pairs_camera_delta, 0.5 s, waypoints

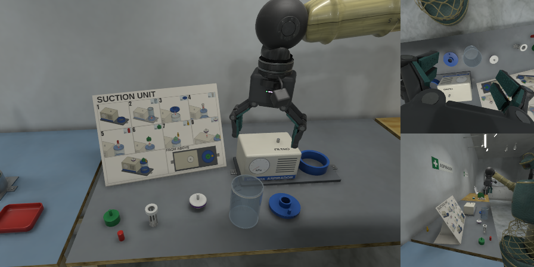R 143 7 558, 1 85 53, -94 -17 30, 112. Base. Camera 597, -1 -84 -54

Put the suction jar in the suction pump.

position x=-18 y=+106 z=+91 rotation rx=+0.4 ry=+18.2 rz=+12.1
